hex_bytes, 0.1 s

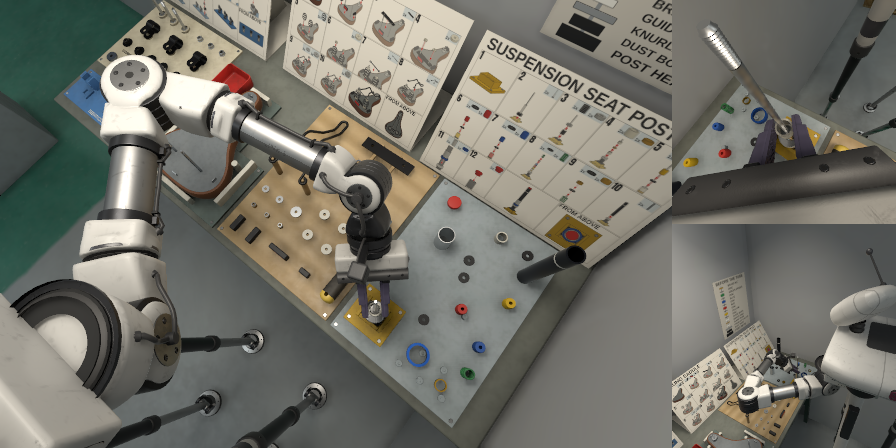R 6 642 54, 4 71 -70, -100 1 -5, 22. Base. Camera 790, -9 95 31, 100 9 0

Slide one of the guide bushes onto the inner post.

79D801864800800800FFF800800800
